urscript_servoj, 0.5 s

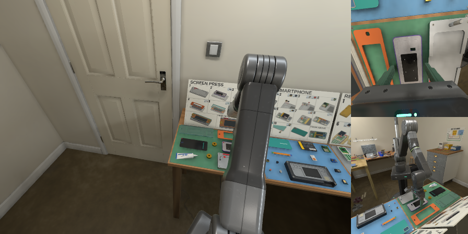R joints -20 54 79 0 47 -94, 597 128 38, 0 -1 -100, -91 -42 1, 81. Torso joints 475. Base. Camera -98 52 726, 63 46 -63, 59 -81 0
servoj([-0.3544, 0.9458, 1.3822, -0.0056, 0.8173, -1.6461])
rq_move(67)
set_torso([0.475])
set_base([0.000, 0.000, 0.0000])

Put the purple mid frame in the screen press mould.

servoj([-0.3546, 0.9741, 1.3879, -0.0029, 0.7763, -1.6477])
